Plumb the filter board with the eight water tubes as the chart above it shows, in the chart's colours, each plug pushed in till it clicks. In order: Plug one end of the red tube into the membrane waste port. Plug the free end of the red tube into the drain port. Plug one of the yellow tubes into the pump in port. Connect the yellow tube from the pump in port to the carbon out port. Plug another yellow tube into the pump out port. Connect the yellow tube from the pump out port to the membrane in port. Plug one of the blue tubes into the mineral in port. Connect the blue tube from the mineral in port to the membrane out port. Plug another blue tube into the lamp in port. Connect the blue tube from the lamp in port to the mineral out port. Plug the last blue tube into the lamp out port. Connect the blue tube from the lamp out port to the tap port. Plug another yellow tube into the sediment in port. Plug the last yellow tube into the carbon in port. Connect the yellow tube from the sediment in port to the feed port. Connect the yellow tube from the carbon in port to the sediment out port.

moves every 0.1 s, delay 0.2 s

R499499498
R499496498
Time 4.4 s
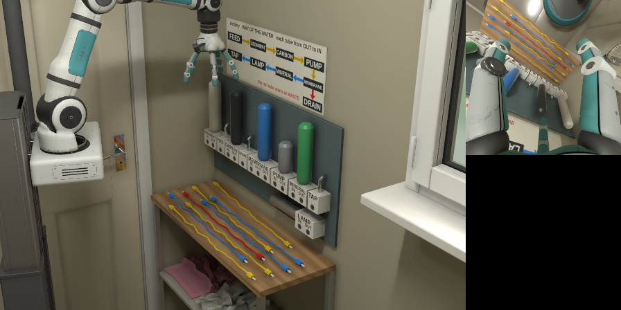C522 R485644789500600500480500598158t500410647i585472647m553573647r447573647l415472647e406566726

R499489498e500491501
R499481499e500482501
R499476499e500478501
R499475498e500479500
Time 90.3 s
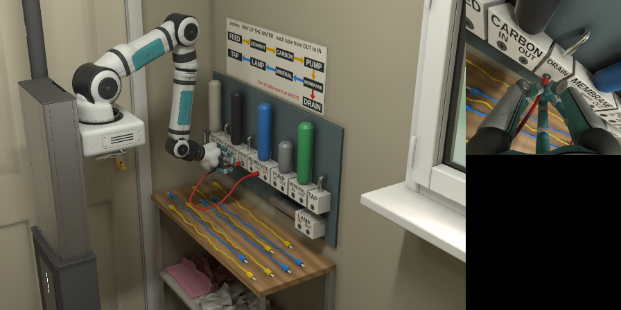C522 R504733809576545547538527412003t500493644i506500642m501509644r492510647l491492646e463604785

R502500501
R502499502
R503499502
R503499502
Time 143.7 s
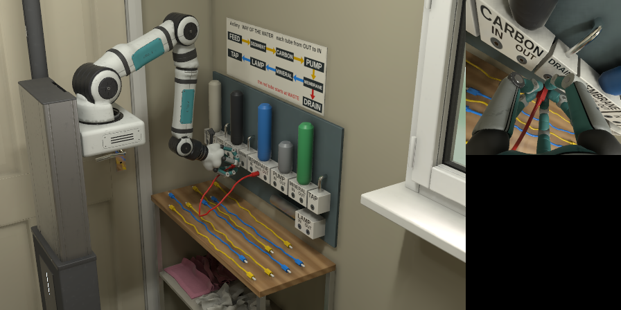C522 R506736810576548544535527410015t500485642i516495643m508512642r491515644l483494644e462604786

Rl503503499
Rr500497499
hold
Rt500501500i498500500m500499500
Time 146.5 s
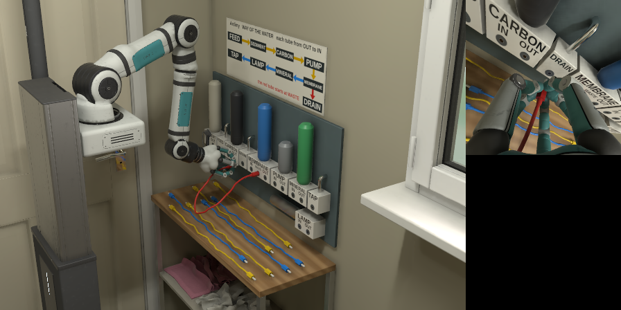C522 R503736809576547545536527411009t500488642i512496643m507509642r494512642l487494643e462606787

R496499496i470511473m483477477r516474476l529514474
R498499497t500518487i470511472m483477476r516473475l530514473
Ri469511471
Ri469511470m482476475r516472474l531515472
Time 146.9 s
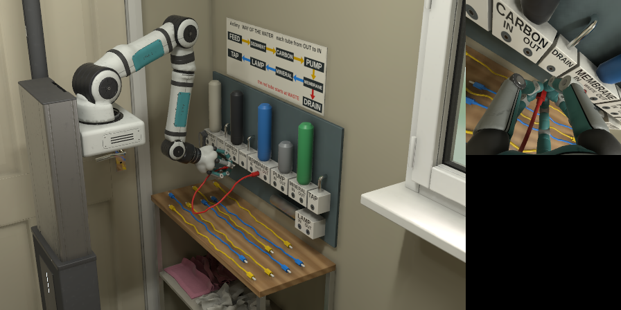C522 R501736807576547545536527411009t500488642i511496643m507509642r494512642l487494643e461606787

Rt500519486i468512469m482475474r517472473l531515471
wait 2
R507497505501502500500
R515495510501504499500
R515496510
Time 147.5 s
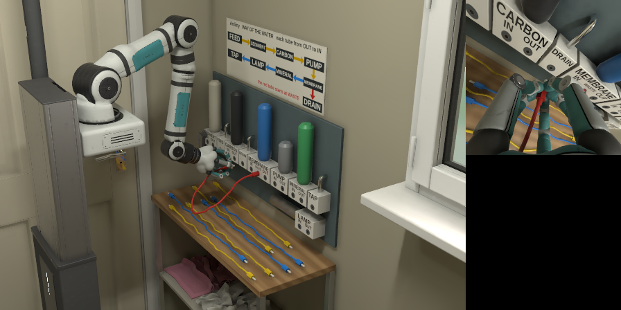C522 R500736807576547545536527411009t500488641i511496643m507509642r494512642l487494643e461606787

R511499506
R507501502
R505502500
R503502499
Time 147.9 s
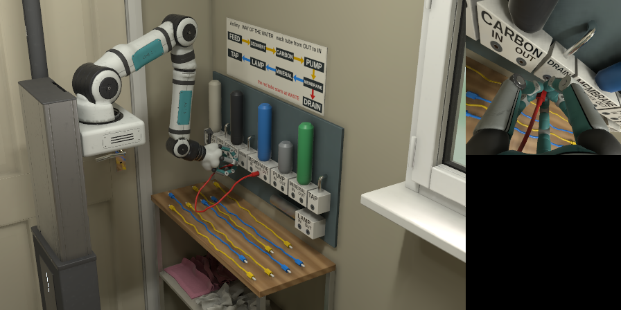C522 R507735811578546542533527410009t500488641i511496643m507509642r494512642l487494643e461605788

R502502498
R502501499
R502500499
R503499500
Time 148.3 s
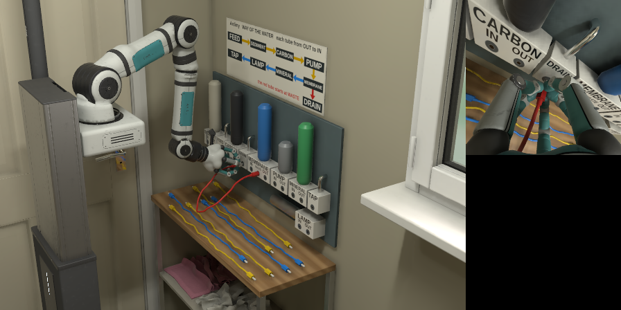C522 R508736811578545542533527410009t500488641i511496643m507509642r494512642l487494643e462606787

R503499501
R505499502t500518487i468512468r516471473l531516471
R505499502
R507499503
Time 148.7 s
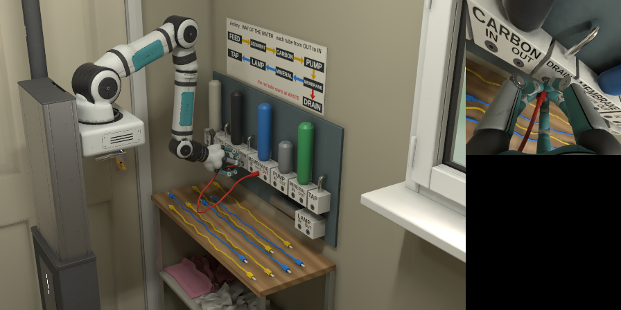C522 R508736811578545542533527410009t500488641i511496643m507509642r494512642l487494643e462606787

R507500503
hold
R502500500
hold
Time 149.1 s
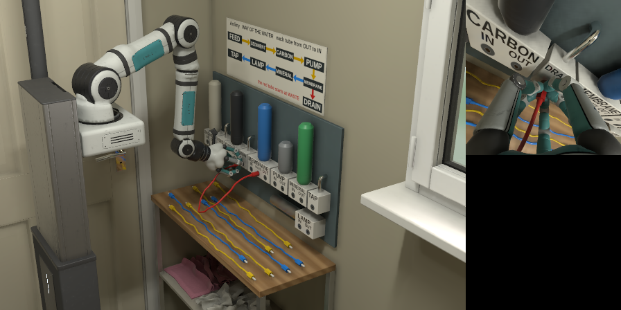C522 R510736812578545542533527410009t500488641i511496643m507509642r493512642l487494643e462606787

hold
hold
R500499499
hold
Ri468513467l531517470
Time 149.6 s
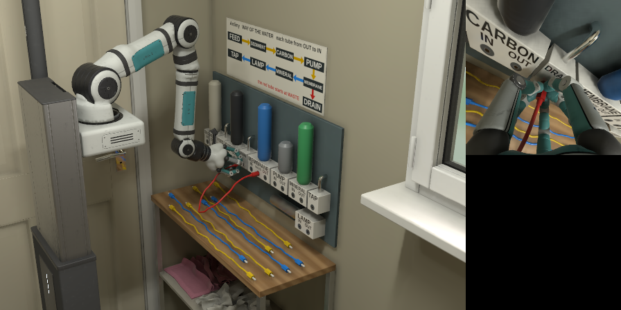C522 R510736812578545542533527410009t500488641i511496643m507509642r494512642l487494643e462606787

hold
hold
R500499498
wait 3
R501500499t500510494i480508484m489485487r510482487l519510486
R502500500t500501499i498501499m499498499r501498499l502501499
Rt500499500i501500500m500501500r499500500l499500500
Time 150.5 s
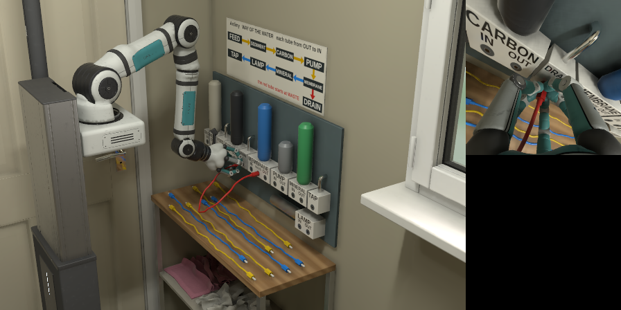C522 R510736812578545542533527410009t500488641i511496643m507509642r494512642l487494643e462606787

R501500500
R501500499m500500499r500499499
R500499499
R497499497500499501500m500499500
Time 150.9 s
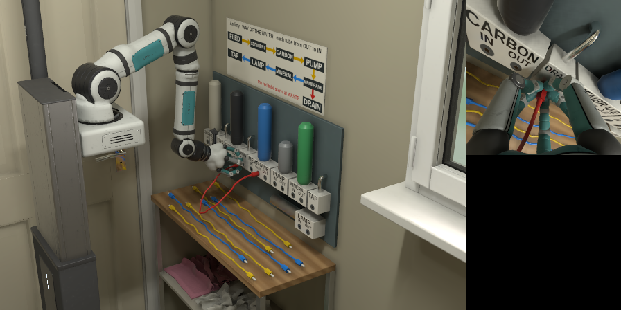C522 R510736812578545542533527410013t500486642i512496643m507511642r492515643l484493644e462606787

R494500495500498501500r501498499
R491500494499498501500l502501499
R491499494499498501500
R494499495500498501500i498500499r501497498
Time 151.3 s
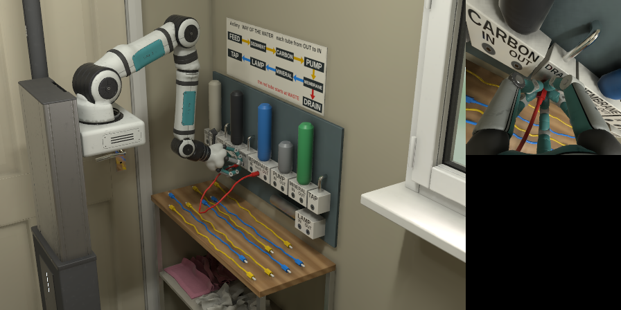C522 R509736812577546543534527410014t500486642i514496643m508511642r492515643l484493644e463606786

Rm498498498
Rt500501499i498500499r500499500
Rl499500500
Rt500491505i505498503m504506504r495505505l494500504
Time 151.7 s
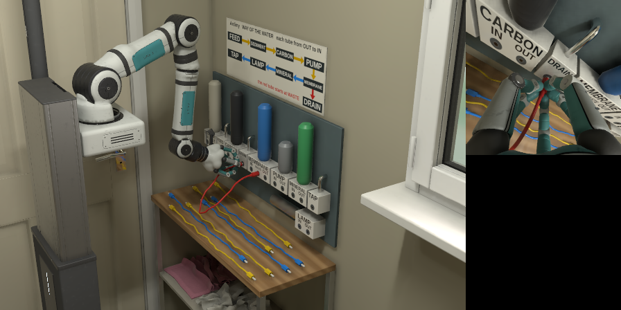C522 R507736811576547545536527411012t500486642i513496643m508510642r493513642l486494643e463605785

R499500499i506498503m505507505r497502504l497501504
Rr498500503l499501503
Rr501497501l503501501
Rr502496500l505502500
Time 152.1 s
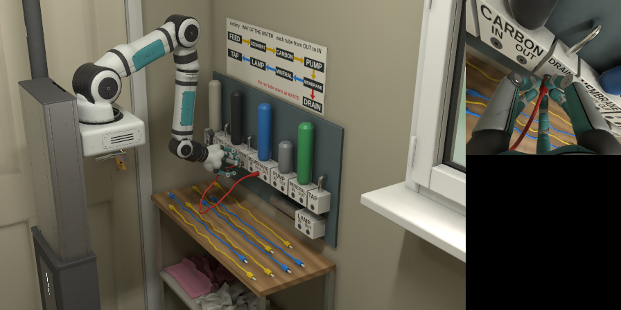C522 R507736811576547545536527411024t500479646i517494646m511515646r489516646l482494647e463605786

Rr503496500l505502500
Rr503496500l506502500
R500499499t500501499m499499499r501500499l502501499
R502498500t500513494i484505491m489485490r510486489l517506488
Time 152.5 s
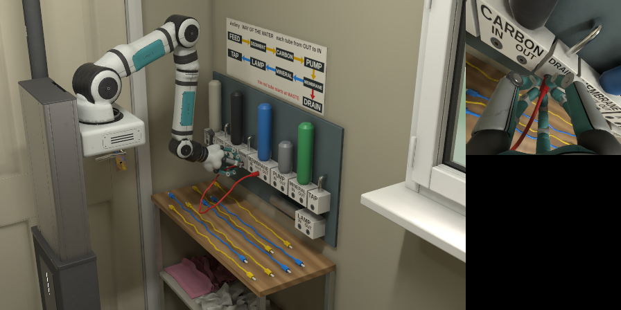C522 R507737811576547545536527411023t500477647i519494646m513517647r491512647l486496648e463605786

R504498501t500524485i470510478m480473477r519474474l531510473
R505497502t500529479i462512466m477469467r523467463l538513461
R507497503t500523483m479472469
R510497505t500522484i463513467m479473471r522469465l537513463
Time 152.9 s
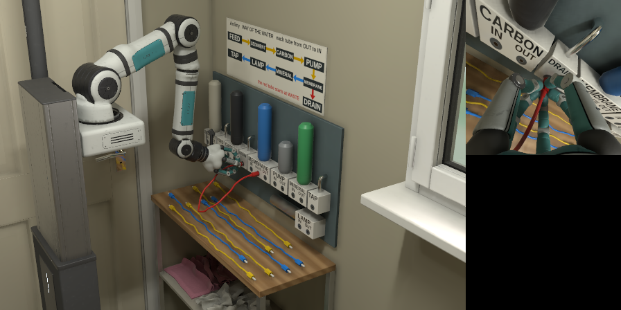C522 R507736811576548545536527411010t500486643i517494645m508511643r493509644l489496645e463605785

R513497507
R516498509m480473471l538512463
R516498509i465512468
hold
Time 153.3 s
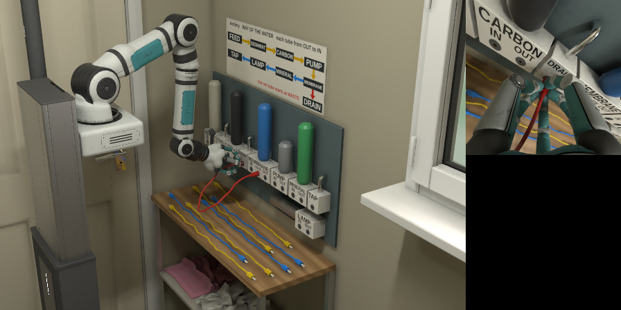C522 R507736811576548545536527411009t500487642i515494644m507511642r493510644l488497645e463605785

hold
Ri467512471m483473474l540507463
hold
Rt500520485i469512473m484474475r521470467l538507465
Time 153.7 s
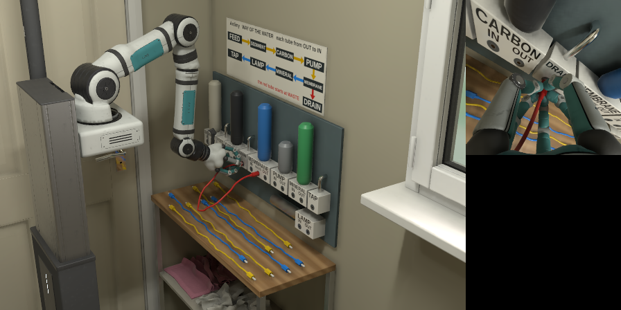C522 R508736811576548545536527411008t500487642i513494642m505510641r494510644l487500645e463605785

Rt500510494i483506489m491486490r512483487l521504486
R512499507500500500500t500499500i499500500m500499500r500499500l501500500
R510499506i501500500m500501500r500501500l499500500
R506500503t500499500m501501500
R498500498t500499500i503499501r500499499
R494498494t500499500m500501500l502499499
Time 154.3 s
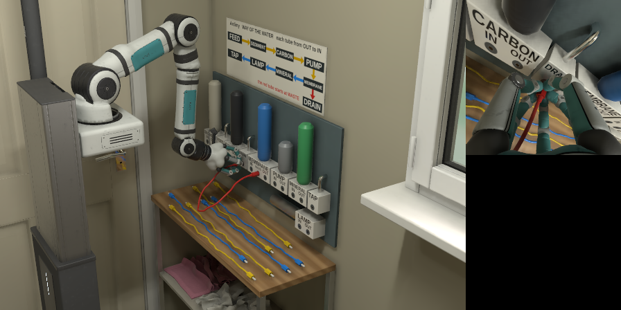C522 R510736812576547545536527411011t500486642i512494642m506511641r492512646l484501647e463604785

R492499494r500498499
R493500495r501498498l502499498
R496501497i499500500m499499500l503500498
Rl503500498
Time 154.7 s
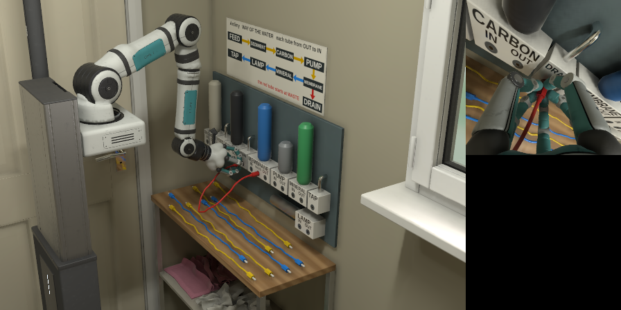C522 R509736812576547545536527411014t500484642i515493643m506512642r492513646l483500647e463604785

Rm499499499
Ri498500499m499499499r501498499
Rt500497502i504500502m503503502r498501501l502497499
R498499498t500503499i490505495m496492496r508488492l518501490
R497499498t500515491i476510482m487480484r517476478l532506476
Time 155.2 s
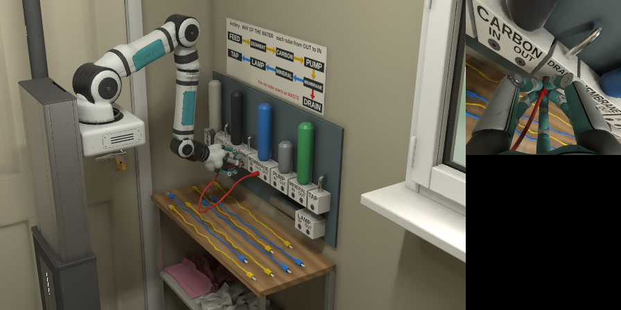C522 R508736811576548545536527411014t500484642i515493643m507512642r492512645l484499646e463605785

R498499498t500517490i473510480m486479482r517476478l531507476
Rt500516489i471510477m486480482r516477478l530507475
R498499498500500500500t500519487i468512472m483478478r517475474l533507471
Rt500521484i465513468m482476474r519472470l536508467
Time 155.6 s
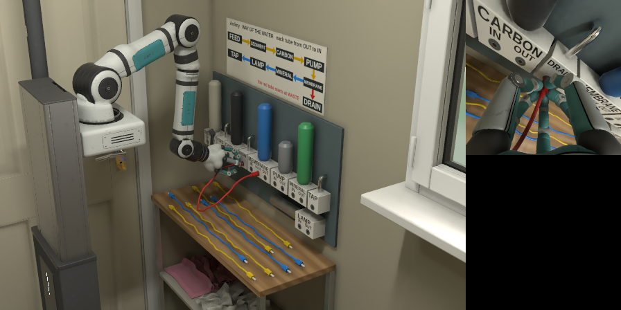C522 R508736811576547545536527411009t500485642i516493644m507509641r494509643l488499644e463605785

Rt500521485m482476475
R499500499l536507467
R500499500
R502499501
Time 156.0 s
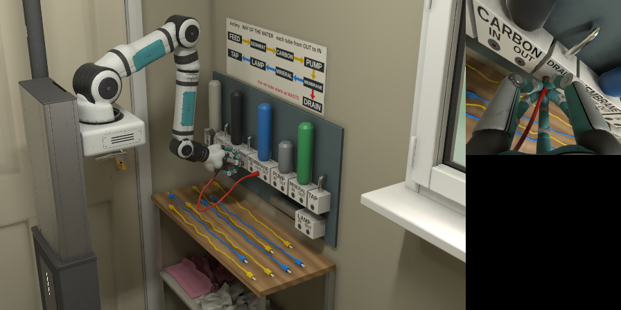C522 R508736811576546545536527411009t500485642i515493644m507509641r495509643l488499644e463605785

R504498502
R506498504
R509498506
R513498508m482477476r518472471l537505467
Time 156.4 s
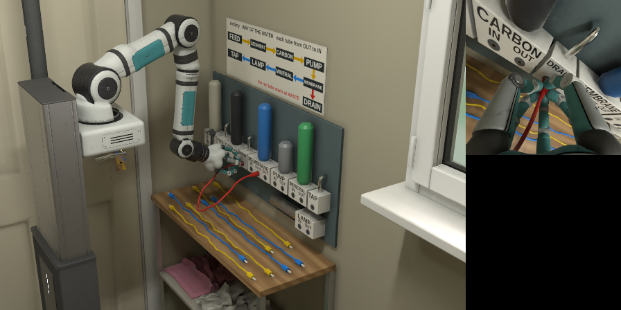C522 R508736811576547545536527411008t500485642i515493643m507509641r494509643l488499644e463605785

R514498508i467513471m483476475r519472469l536507466
hold
hold
R514499509
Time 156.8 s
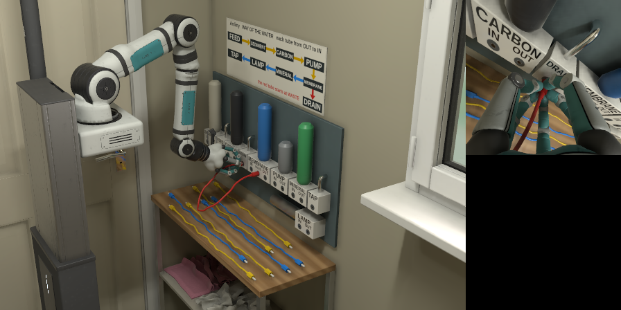C522 R508736811576547545536527411008t500486642i514493643m506509640r494509643l487500644e463605785

R516499510
R517499511
R518499512
hold
hold
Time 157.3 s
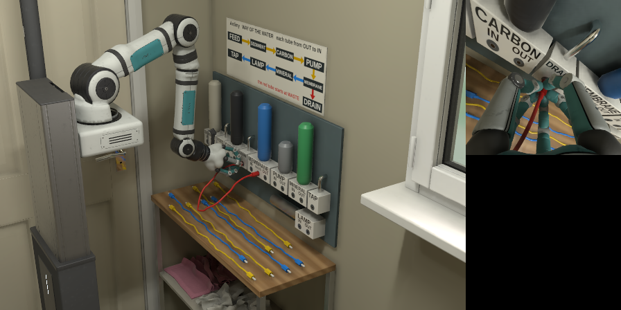C522 R508736811576548545536527411008t500486641i513493642m506509640r494509643l487500644e463605785

R514500510i469513473
R512500508
R510501508
R510502508
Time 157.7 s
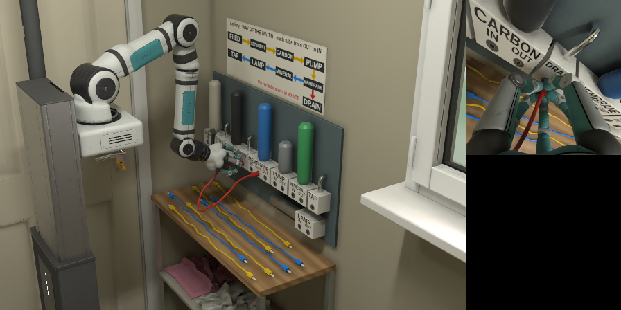C522 R509736811576547545536527411008t500486641i513493642m505509640r494510643l487500644e463605785

R511503509
R513503510
R515503511
R516502512
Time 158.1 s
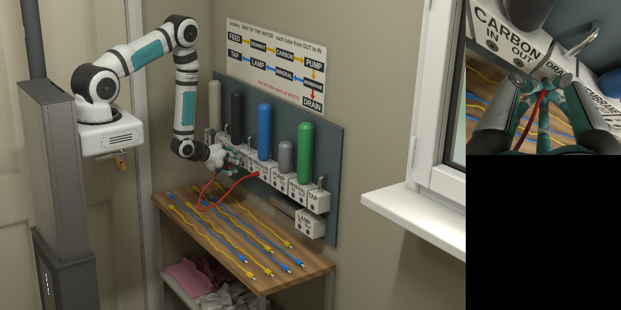C522 R508736811576547545536527411008t500486641i513493642m506509640r494510643l487500644e463605785

R517502512
hold
hold
R515502512
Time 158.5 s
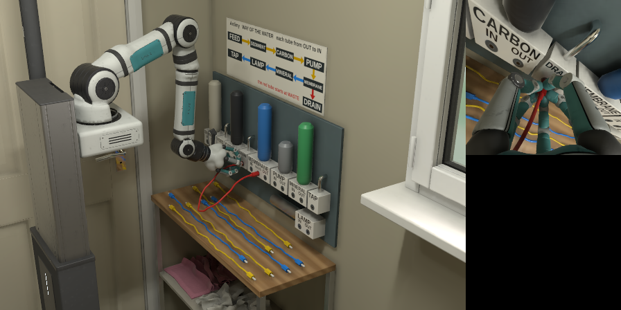C522 R509736811576547545536527411008t500486641i513493642m506509640r494510643l487500644e463605785

hold
hold
R507501505t500511494i483507489m491487490r511484487l522504486
R500499499t500501500i499500500m500499500r500499500l501500500
R498498497t500499500i501500500m500501500r499500500l499500500
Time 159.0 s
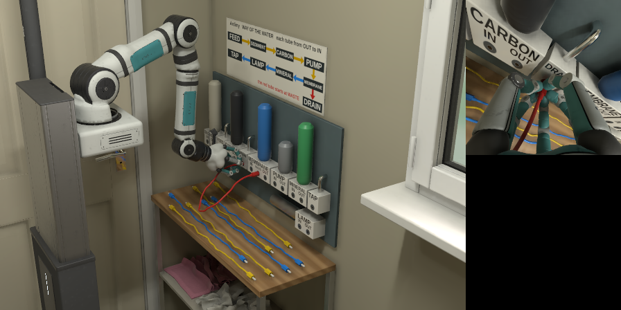C522 R510736812576547545536527411008t500486641i513493642m506509640r494510643l487500644e464606785

R496497496
R492494494t500500499m500500499r500499499l500500499
R486490490t500499499i501499500m500500499r500500499
R481484488497501499500t500496500i505498500m502504500r498503499l497498499
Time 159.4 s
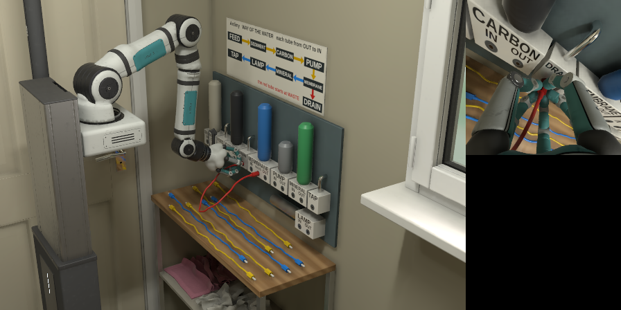C522 R509736811576547545536527411013t500484642i514493642m507510641r493512644l484500646e463605785

R477479485492502499500i504499501
R469476476484505500500t500494503i506499503m505507504r494508502l497495498
R466478466476509500500t500494504i507500503m506507505r493508503l495494498
R481485457475515501500t500494504i507500503m506507505r494507503l494495501
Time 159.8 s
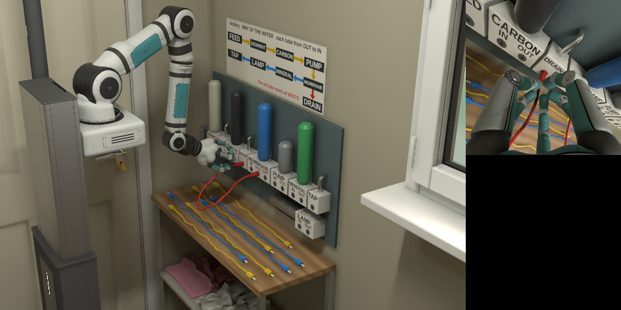C522 R500729806577550539534519408018t500481642i518491643m508513640r491514643l479497646e459598786

R501491450478522502500t500495502m505505503
R517494448484528504500t500497501i503500501r498502501
R525496451489531506500i502500501m502502501
R527497455495532508500r499501500
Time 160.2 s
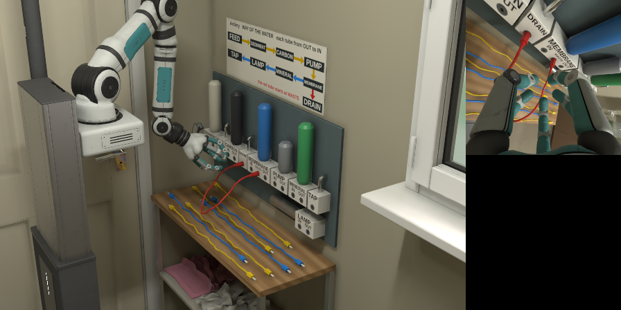C522 R494723786580559501510488401036t500474646i525491646m515521646r485522646l474492646e446585788

R526497458500533508500
R526498459503533508500t500499500
R527500461506532508500m500501500
R527504462510531508500
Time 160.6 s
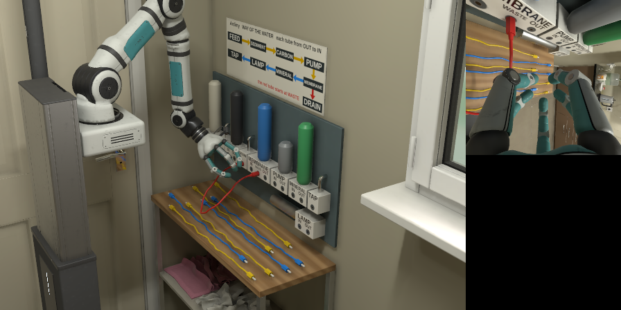C522 R505722766564567463467481408039t500473646i526491647m516522646r484522646l474492646e451580779

R526508463513530508500
R526514464515529507500
R526522467516528507500
R525533473518527506500
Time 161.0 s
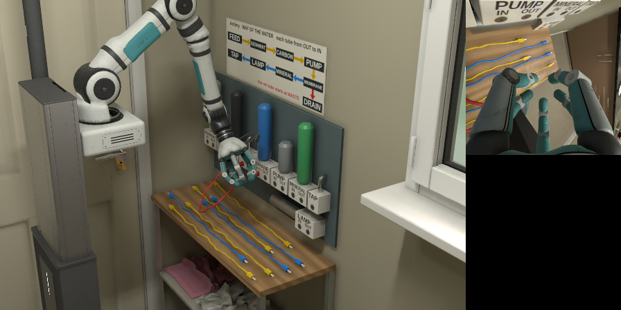C522 R516725750536580452431488429040t500472646i526491647m516523646r484523646l474492646e461579765

R523542479520525505500
R520549486521523504500
R517552492521521502500
R514554497518517500500
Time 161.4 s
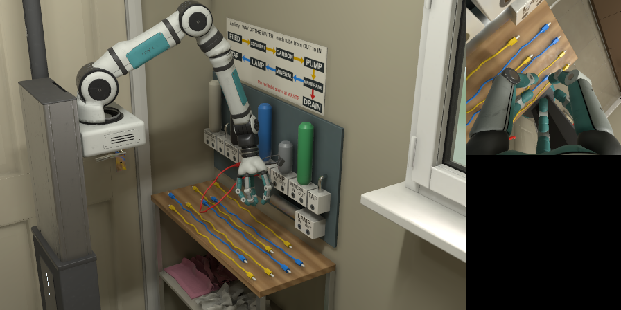C522 R525742740511594467409497459040t500472646i526491647m516523646r484523646l474492646e474589751

R512554500513512498500
R508546503
R505535504502502499500
R503523504
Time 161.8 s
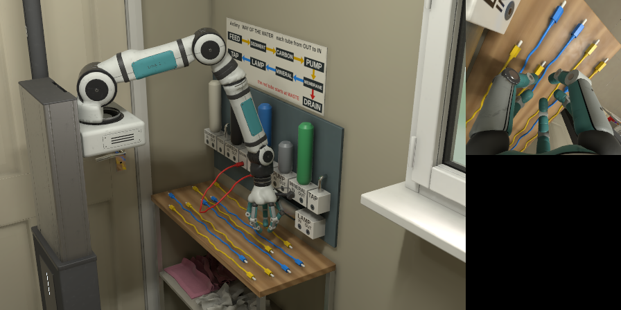C522 R532765739506599487402503480040t500472646i526491647m516523646r484523646l474492646e485608741

R501515502
R500507501
R500503500
hold
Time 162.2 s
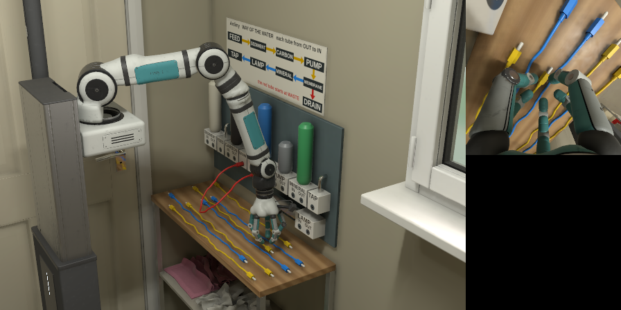C522 R533775741506599488402504481040t500472646i526491647m516523646r484523646l474492646e488619742

R499501500
hold
hold
hold
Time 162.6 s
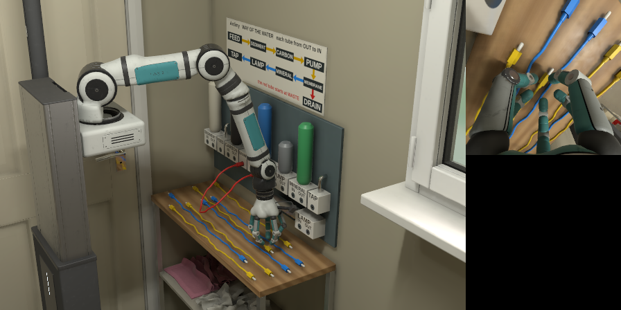C522 R534776741507599488402504481040t500472646i526491647m516523646r484523646l474492646e488620742

hold
hold
R499499500
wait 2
R499499500
hold
R499500500
R501506497
R502512494
R501513495
R500511498
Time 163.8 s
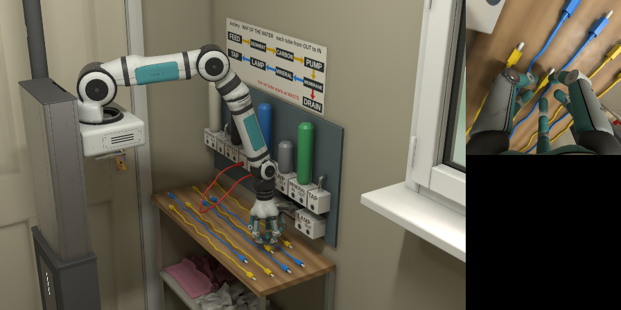C522 R534777741507599488402504481040t500472646i526491647m516523646r484523646l474492646e488622742

R500508499
R499506499
R499504499
hold
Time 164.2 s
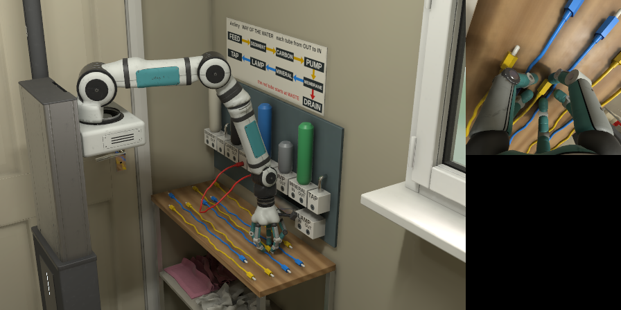C522 R534782739506599488402504481040t500472646i526491647m516523646r484522646l474492646e489627741

Rr499501501
Rr499501502
hold
Rr498503502
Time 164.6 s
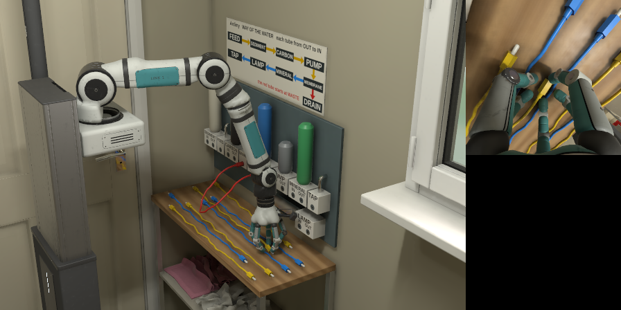C522 R534782740506599488402504481039t500472646i527491647m516523646r484522645l474492646e489627741

Rt500503500i496502499m498497500r500499501l503501500
Rt500507500i495502500m497496500r502497501l506502500
Rt500507500r504494501l504501500
Ri498501500m497496500r498502501l504501500
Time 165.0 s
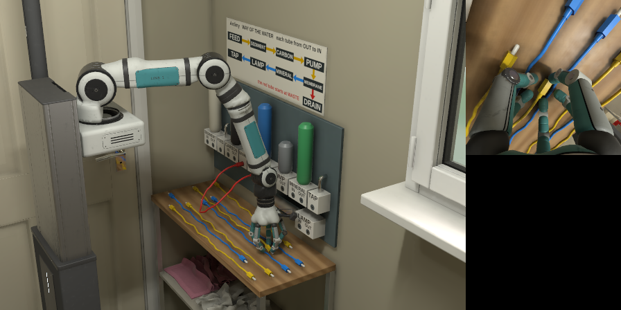C522 R534782740506599488402503481037t500473646i526492647m516522647r484522645l475492646e489627741

Rt500504500i500500499m497496500l504501500
Rm497496500l504501500
Rt500504498i491503496m496494496r504494498l506502497
Rt500514492i476508488m488483487r514481490l519506488
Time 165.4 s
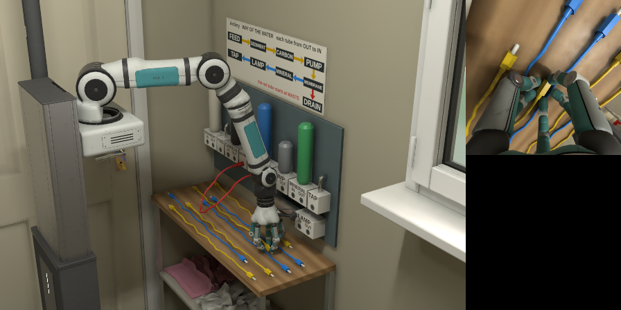C522 R534782740506599488402503481030t500480646i524492647m513518647r485521645l479494646e489627741

Rt500523485i465511476m481473476r521471479l531510476
Rt500522484i463511472m482474475r521472476l534510472
Rt500515490i467510477m484477479r518476480l531510476
Ri472509480l530510477
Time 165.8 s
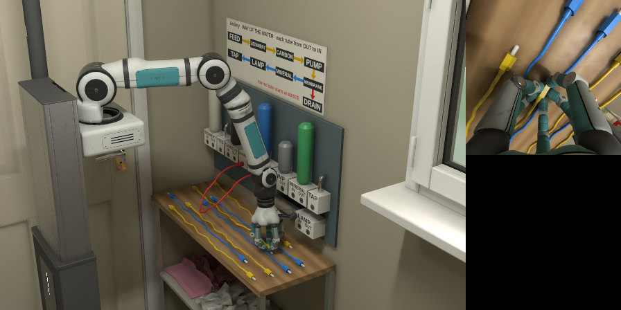C522 R534782739506599487402504481012t500490641i518495643m508511643r488516643l483494644e489627741

Rt500513491i472509481m485478480r517476481l529510478
Ri473509481m485479481r517477481
Rt500512492i473508482m486479482r517477482l528510479
Ri474508482m486480482r516478482l527510480
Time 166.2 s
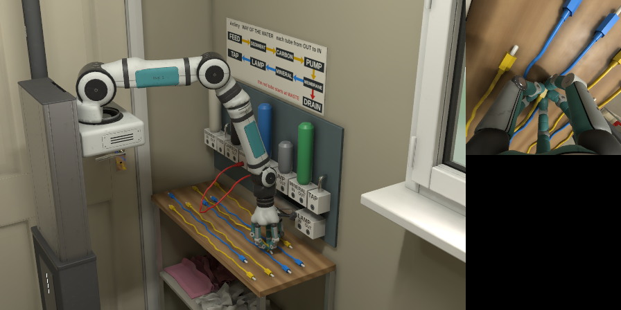C522 R534782739507599487402504481012t500491641i516495643m507511643r489515643l484494644e489627741

Ri473508482m486479482r517477482l528510480
R500502500t500518485i466511472m481473472r521471472l535512469
R500501500t500519485i465511471m481472471r522470471l536512468
R499498500
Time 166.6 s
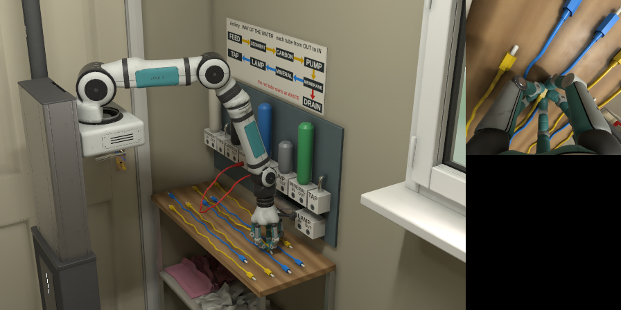C522 R534782739507599486402504481011t500491641i516495643m507511643r489515644l484494645e489627741

R499494500l536513468
R498488499i464512469
R497481497501500500500t500517488i468511473m483476476r519473476l530514474
R497473496t500512492i474509480m486482483r515479483l524512481
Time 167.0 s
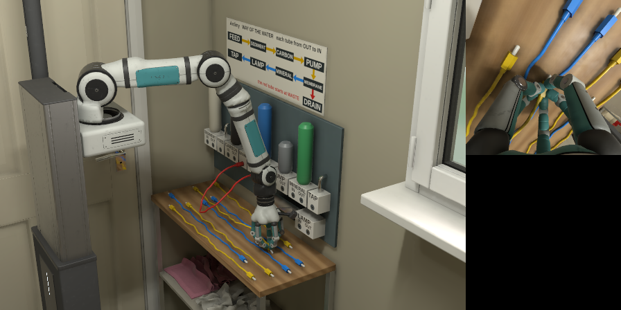C522 R534780739507599487402504481010t500491641i515494645m507509642r490515643l487493644e489626741

R497465496
R499455494r515478483
R500446492t500514490i471510477m485479480r517476480l527513478
R502441491498497499500t500517487i468511472m483476476r519473476l531514473
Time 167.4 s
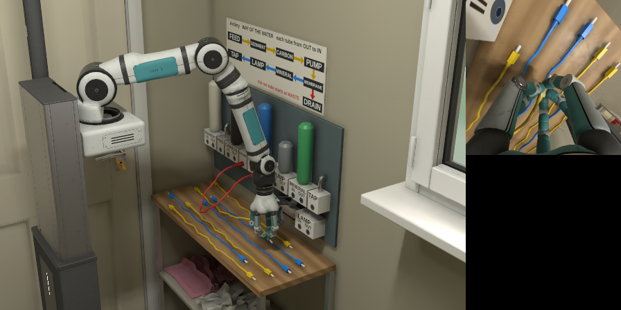C522 R533767738507599488402505481010t500491641i515494645m507509642r490515643l486492644e487615740

R502440492495493498500t500520485i465512468m481474472r521470472l534515469
R502441492492490496500i464513467m480474471r521470471l534515468
R503441492490489495500
R503441493490488494500
